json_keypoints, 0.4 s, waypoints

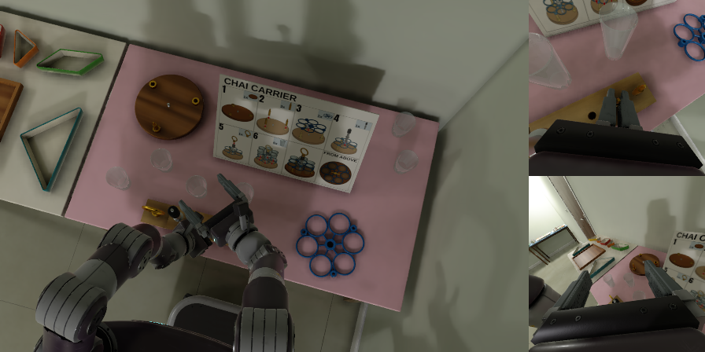R 445 52 375, 52 80 -29, 80 -58 -16, 94. L 422 54 44, 53 -39 -75, -59 -80 0, 11. Base. Camera 242 -149 1510, 24 7 -97, 27 -96 0
{"right": {"points": [382.8, -44.0, 410.5, 399.9, 85.2, 384.8, 490.9, 19.2, 366.0]}, "left": {"points": [357.9, 100.6, 134.1, 412.5, 41.2, 43.9, 430.6, 65.8, 43.9]}, "base": [0.0, 0.0, 0.000]}

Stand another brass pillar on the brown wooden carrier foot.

{"right": {"points": [382.7, -43.8, 410.7, 399.8, 85.4, 384.9, 490.8, 19.3, 366.1]}, "left": {"points": [351.1, 106.7, 174.6, 407.2, 49.9, 84.5, 419.6, 65.7, 84.5]}, "base": [0.0, 0.1, 0.000]}
